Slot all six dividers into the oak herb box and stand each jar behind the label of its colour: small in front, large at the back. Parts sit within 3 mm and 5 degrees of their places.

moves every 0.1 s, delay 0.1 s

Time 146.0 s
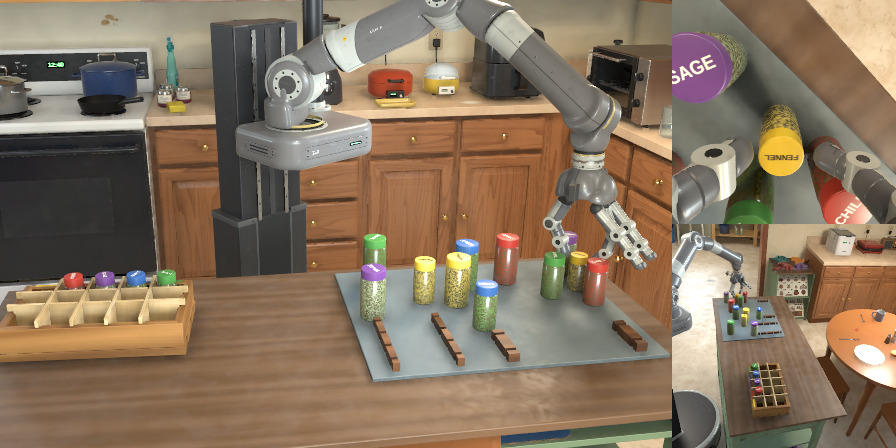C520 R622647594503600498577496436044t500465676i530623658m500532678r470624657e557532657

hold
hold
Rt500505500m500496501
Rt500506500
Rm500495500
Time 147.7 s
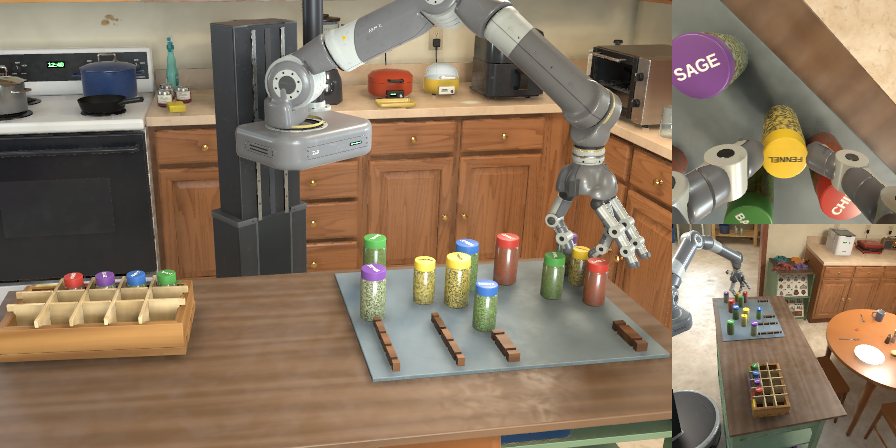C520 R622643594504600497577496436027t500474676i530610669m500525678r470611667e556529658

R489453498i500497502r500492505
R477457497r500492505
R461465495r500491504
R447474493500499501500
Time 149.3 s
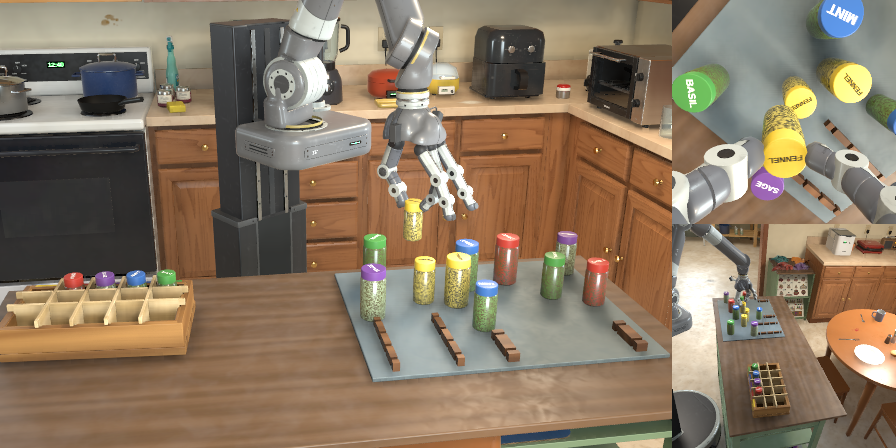C520 R533615582504600497579495438026t500474675i530606672m500524678r470595676e507488660

R435502492
R435501492
R436501492500499501500
R435501492
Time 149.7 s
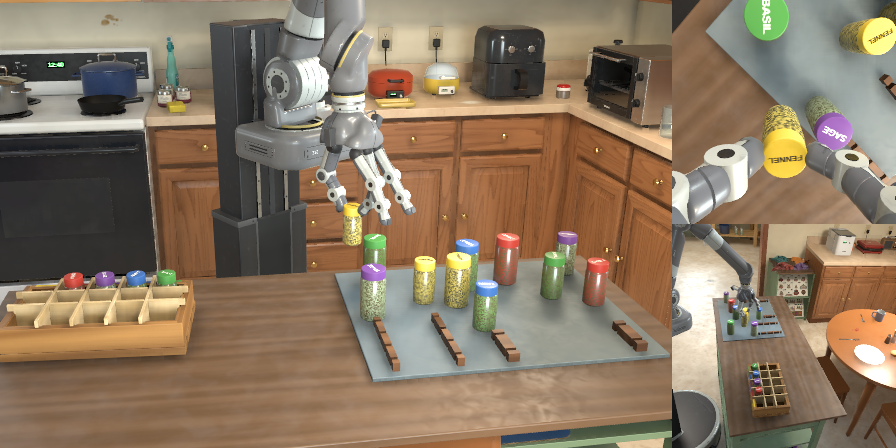C520 R504616578504600497579495439026t500474675i530606672m500524678r470595676e498486657

R435501491
R435501491
R435502491500499501500e491506479
R436502492e491508476
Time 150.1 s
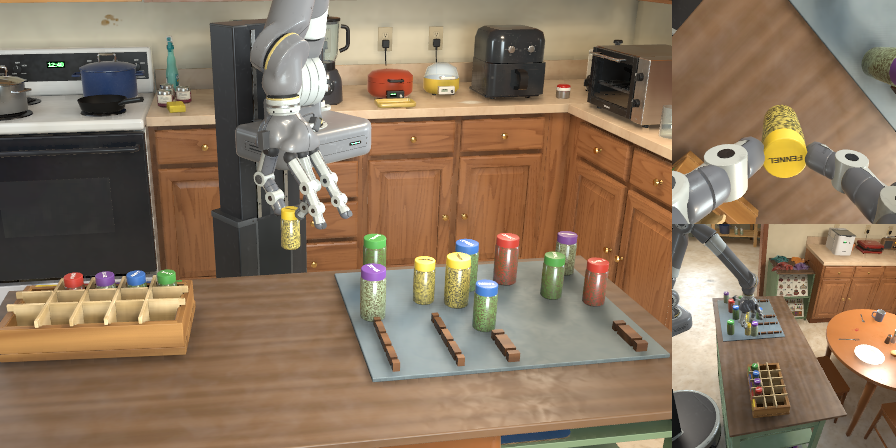C520 R475617574504600497580495440026t500474675i530606672m500524678r470595676e491486651

R436501492e487509475
R435501492500499500500
R435501492
R435501491
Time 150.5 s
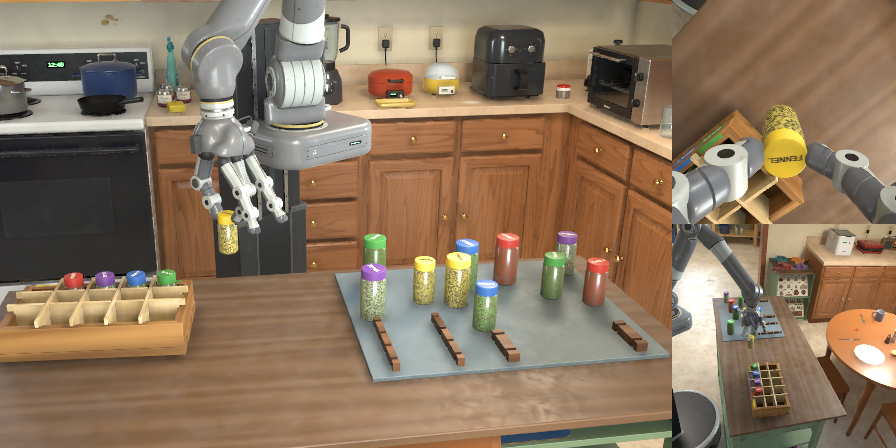C520 R446618570504600498581495442026t500474675i530606672m500524678r470595675e485490640

R435501492
R435502492
R435502492499499501500
R435501492e469522476
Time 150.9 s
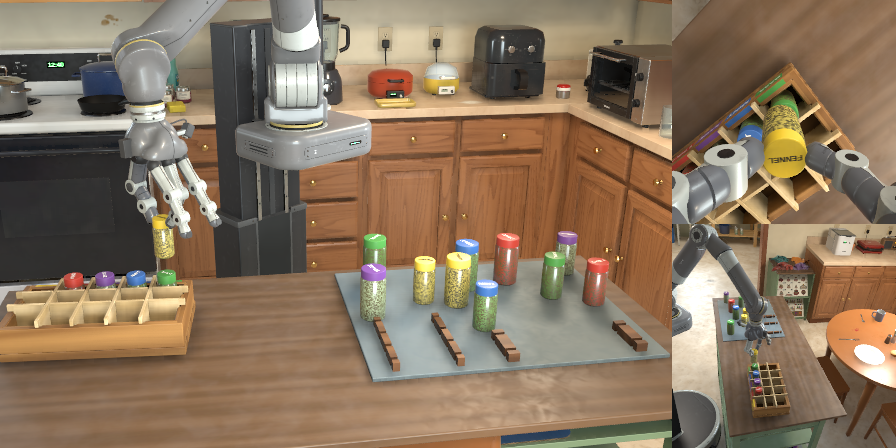C520 R417618566505600498581495442026t500474675i530606672m500524678r470595675e473498627

R435501492
R436503492
R438504492
R443504493
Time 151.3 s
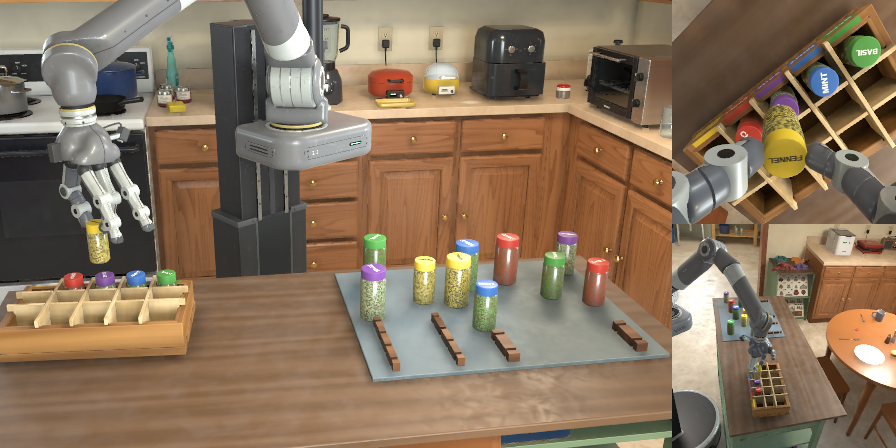C520 R388619562504600498582495443026t500474675i530606672m500524678r470595675e457509617

R456504495499499501500
R469504496
R482504497
R491504498
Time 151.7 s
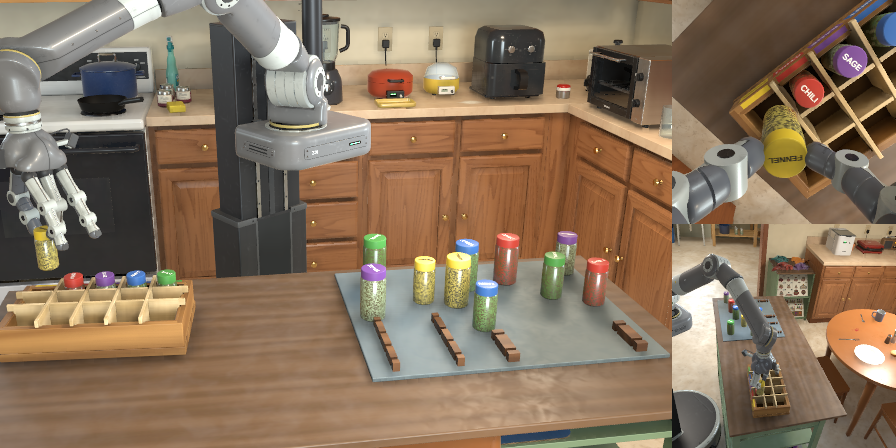C520 R367621560505600498582495443026t500474675i530606672m500524678r470595675e442520612

R497502499
hold
hold
hold
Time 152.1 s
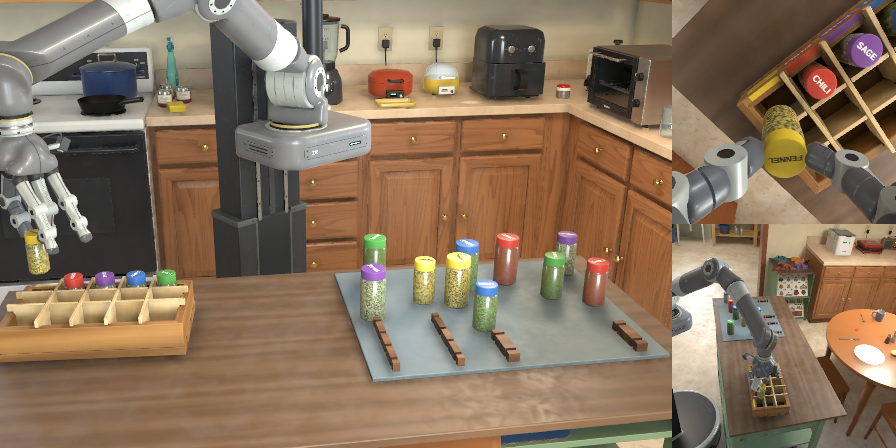C520 R365623559504600498582495443026t500474675i530606672m500524678r470595675e440521612

R499505501499500500500
R499511502498500499500
R499516502
R500518501e499508494
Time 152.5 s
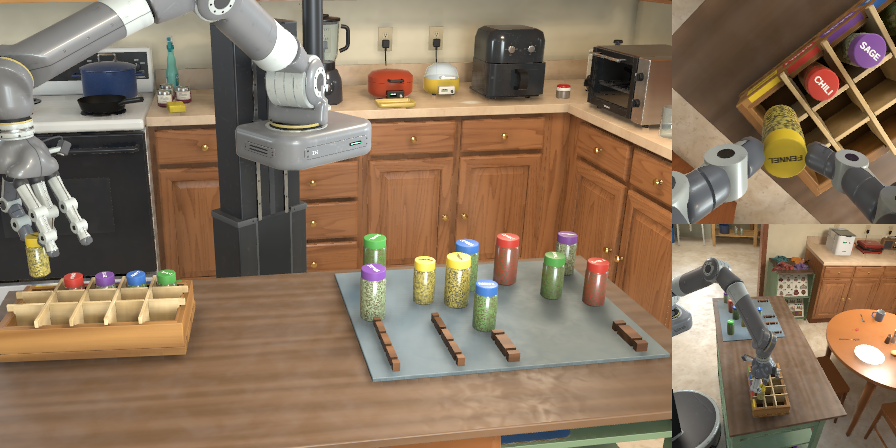C520 R364625559505600496582494443026t500474675i530606672m500524678r470595675e439522612

R500518501
R500518500
R500521500
R501525500
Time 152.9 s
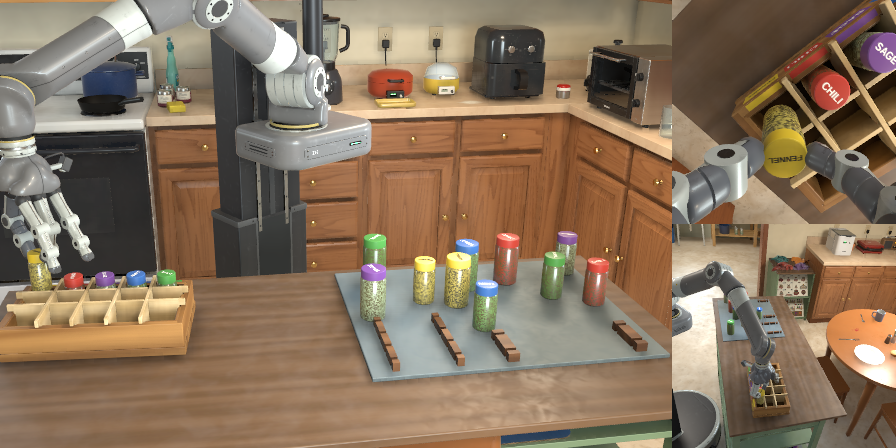C520 R364633560505600496582494443026t500474675i530606672m500524678r470595675e438525610

R501523500
R500517501
R500511501
R500506500
